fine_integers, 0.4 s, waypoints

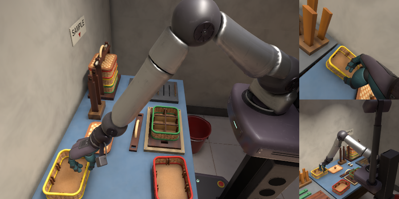R 631 191 80, -1 0 -100, 99 17 -1, 20, tips 15 29 125, 23 64 125, 6 64 125, -10 40 66, -21 39 59. Base. Camera 398 548 717, 6 -77 -63, -99 -13 6
63132,19068,7993,-20266,-23978,92,1998,1499,2926,12456,2331,6429,12532,627,6419,12509,-952,4032,6569,-2125,3928,5945,0,0,0

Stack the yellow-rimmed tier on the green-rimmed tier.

63112,18967,4628,-20139,-24041,18,2002,1513,2914,12456,2329,6434,12530,625,6425,12506,-953,4033,6577,-2110,3928,5952,-2,0,0
